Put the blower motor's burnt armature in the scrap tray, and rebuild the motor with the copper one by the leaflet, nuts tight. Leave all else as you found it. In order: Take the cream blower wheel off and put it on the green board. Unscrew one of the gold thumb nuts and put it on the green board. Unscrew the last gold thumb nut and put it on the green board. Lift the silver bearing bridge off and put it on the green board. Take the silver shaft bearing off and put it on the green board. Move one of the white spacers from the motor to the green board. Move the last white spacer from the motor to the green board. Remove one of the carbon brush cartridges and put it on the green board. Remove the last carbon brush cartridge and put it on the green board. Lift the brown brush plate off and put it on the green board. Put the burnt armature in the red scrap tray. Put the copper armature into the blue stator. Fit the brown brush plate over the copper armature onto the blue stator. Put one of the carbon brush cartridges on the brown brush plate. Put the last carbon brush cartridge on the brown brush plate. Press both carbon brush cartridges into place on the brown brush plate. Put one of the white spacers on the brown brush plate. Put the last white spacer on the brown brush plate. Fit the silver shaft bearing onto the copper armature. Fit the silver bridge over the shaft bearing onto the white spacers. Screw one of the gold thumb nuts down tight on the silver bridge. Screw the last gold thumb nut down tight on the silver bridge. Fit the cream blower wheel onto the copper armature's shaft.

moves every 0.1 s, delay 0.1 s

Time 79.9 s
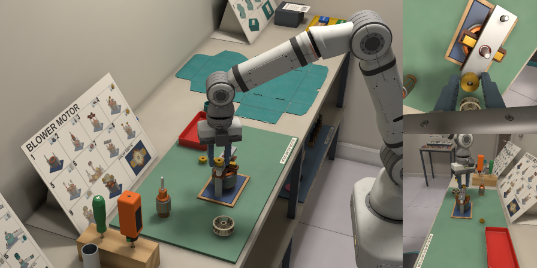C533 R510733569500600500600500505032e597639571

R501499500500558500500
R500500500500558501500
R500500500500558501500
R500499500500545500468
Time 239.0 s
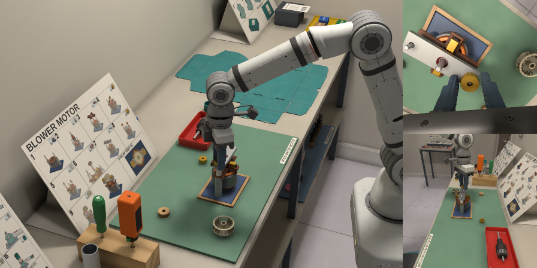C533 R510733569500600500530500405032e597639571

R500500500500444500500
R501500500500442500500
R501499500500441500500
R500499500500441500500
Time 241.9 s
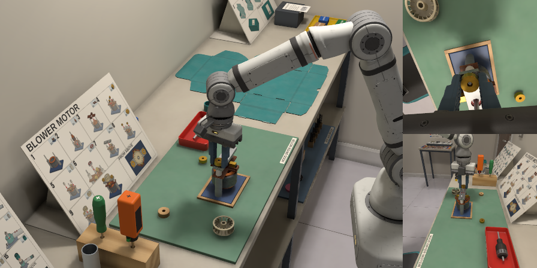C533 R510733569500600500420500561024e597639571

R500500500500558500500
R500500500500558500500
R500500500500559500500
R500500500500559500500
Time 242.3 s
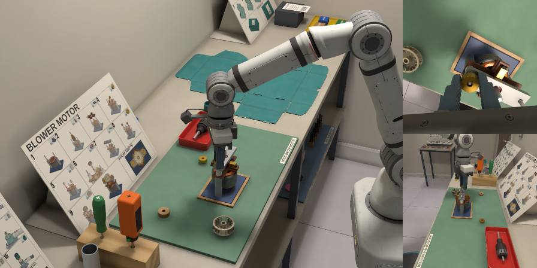C533 R510733569500600500507500600024e597639571

R500500500500559500500
R500500500500559500500
R500500500500559500500
R500500500500559500500
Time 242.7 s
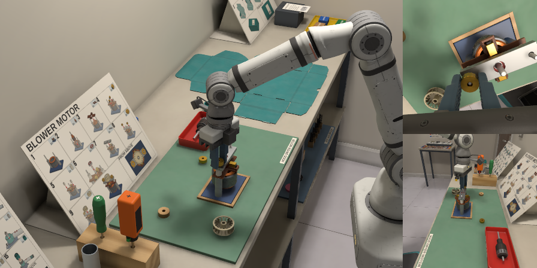C533 R510733569500600500574500567024e597640571

R500500500500559500500
R500500500500558500500
R500500500500558500500
R500500500500559500500
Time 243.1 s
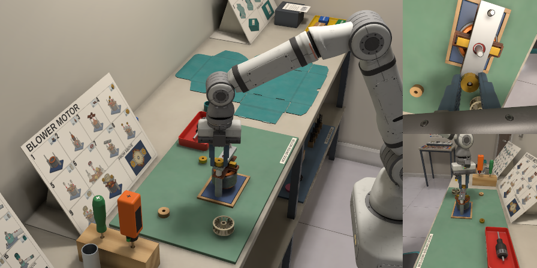C533 R511734569500600500599500485024e597640571

R500500500500559500500
R500500500500559500500
R500500500500555500500
R500500500500534500500
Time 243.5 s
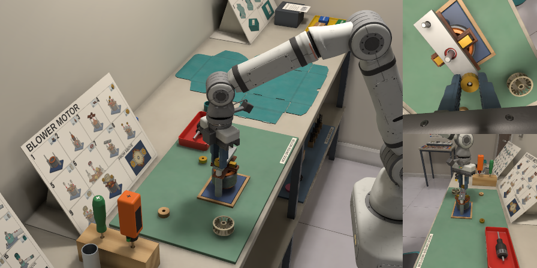C533 R511734569500600500552500414024e597640571

R500500500500512500500
hold
hold
R500500500500500500510
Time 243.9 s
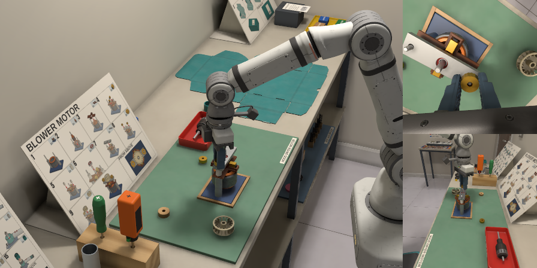C533 R511734569500600500524500403024e597640571

R500500500500500500508
hold
hold
R500499500500496500500
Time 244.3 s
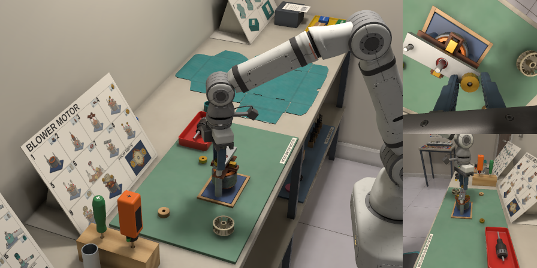C533 R511734569500600500523500403032e597640571

R500499500500477500500
R500500500500456500500
R500500500500446500500
R500500500500444500500
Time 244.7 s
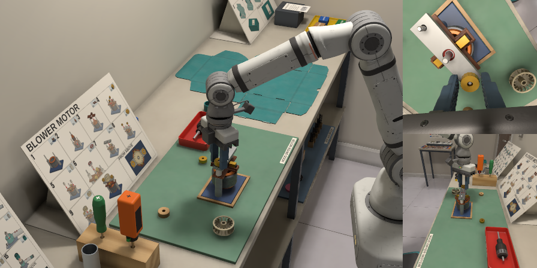C533 R510734569500600500563500422032e597640571

R500500500500444500500
R500500500500444500500
R500500500500444500500
R501500500500444500500
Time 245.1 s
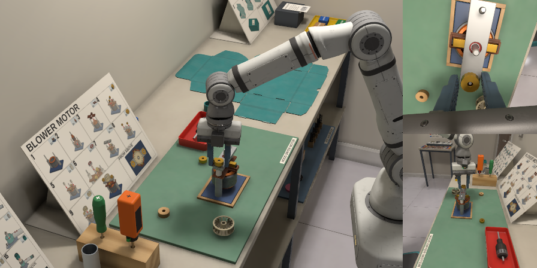C533 R510734569500600500600500495032e596640571

R501499500500445500500
R500499500500445500500
R500500500500444500500
R500500500500444500500
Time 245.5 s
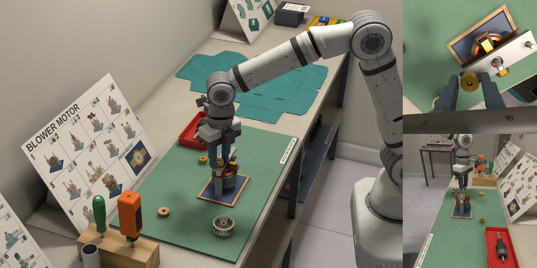C533 R511733569500600500571500570032e597639571

R500500500500444500500
R500499500500444500500
R500500500500444500500
R500500500501444500500
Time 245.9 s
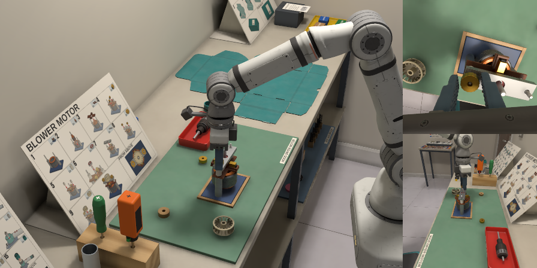C533 R511733569500600500485500599032e597639571

R500500500501444500500
R500500500500444500500
R500499500500445500500
R500500500500445500500
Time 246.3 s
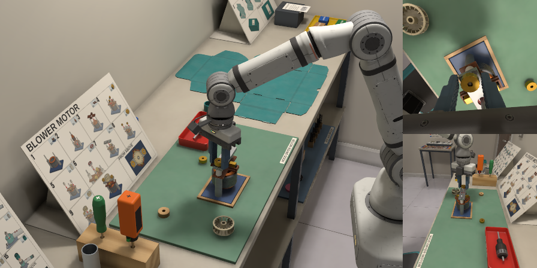C533 R511734569500600500422500563032e597639571

R500500500500444500500
R500500500500444500500
R500499500501444500500
R500500500501448500485
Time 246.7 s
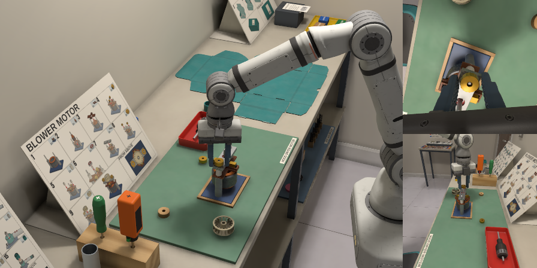C533 R510734569500600500401500485032e597639571

R500500500500467500500
hold
hold
R500499500500504500500
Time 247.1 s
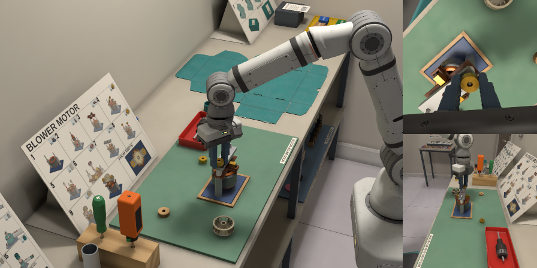C533 R511734569500600500415500448024e597639571

R500499500500523500500
R500499500500544500504
R500500500500554500500
R500500500500556500500
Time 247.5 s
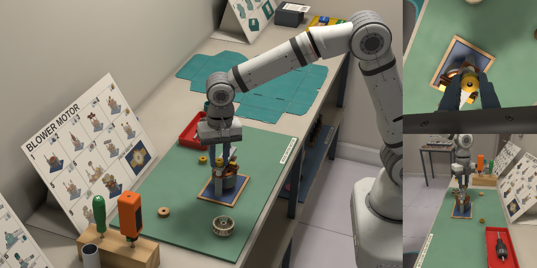C533 R511734569500600500400500499024e597640571

R500499500500556500500
R500499500500556500500
R500499500500556500500
R500499500500556500500
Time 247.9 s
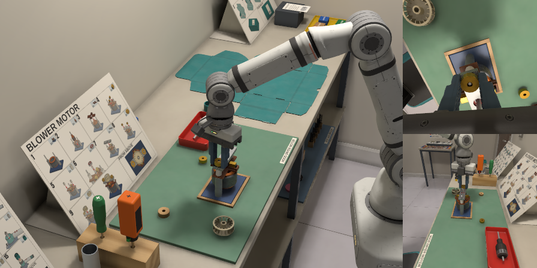C533 R510734569500600500433500574024e596640571

R500499500500556500500
R500499500500556500500
R500499500500556500500
R500499500500556500500
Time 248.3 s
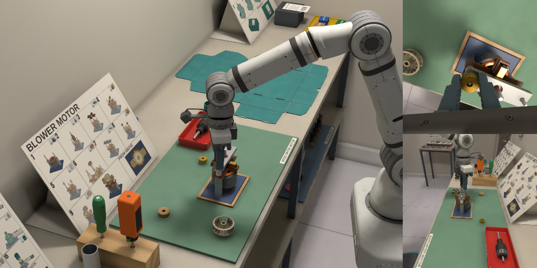C533 R510734569500600500500500600024e596640571

R500499500500556500500
R500499500500556500500
R500499500500556500500
R500499500500556500500
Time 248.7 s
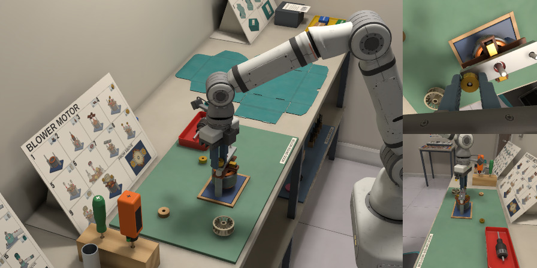C533 R510734569500600500574500567024e596640571

R500499500500556500500
R500499500500556500500
R500499500500556500500
R500499500500556500500
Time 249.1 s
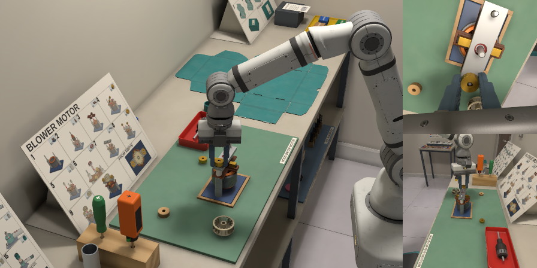C533 R511734569500600500599500490024e597640571

R500499500500556500500
R500499500500557500500
R500500500500557500500
R500500500500553500490
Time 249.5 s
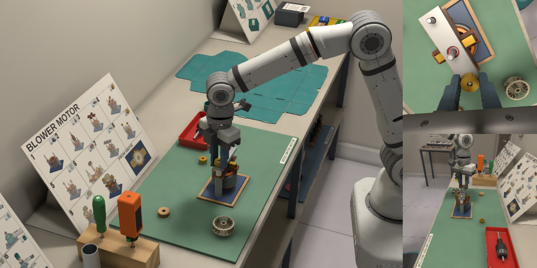C533 R511734569500600500560500420025e597640571

R500500500500533500500
R500500500500513500500
hold
hold
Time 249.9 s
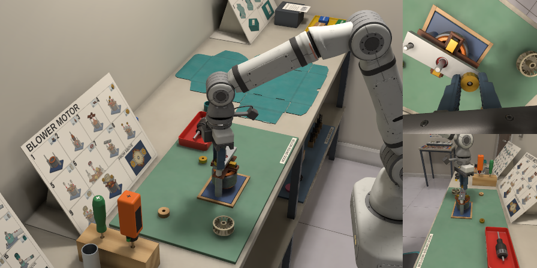C533 R510734569500600500524500403025e597640571

hold
hold
R501500500500501500511
hold
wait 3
